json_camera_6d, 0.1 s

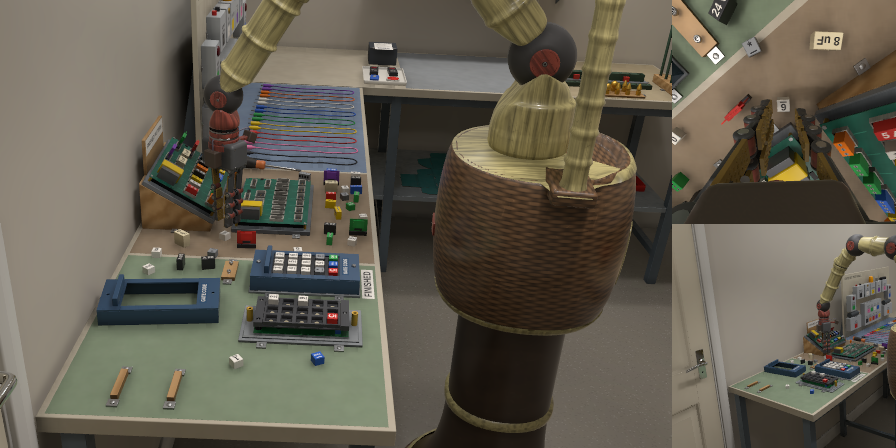R -249 -23 1673, -5 89 45, -82 -29 49, 27. Base. Camera 797, 5 -89 -44
{"arm": {"position": [-0.249, -0.023, 1.673], "rotation": [-0.572, 0.342, -0.746, -0.819, -0.295, 0.493], "gripper": 0.027}, "base": [0.000, 0.000, 0.000]}

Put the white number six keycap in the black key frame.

{"arm": {"position": [-0.250, -0.019, 1.673], "rotation": [-0.572, 0.342, -0.746, -0.819, -0.296, 0.492], "gripper": 0.027}, "base": [0.000, 0.000, 0.000]}
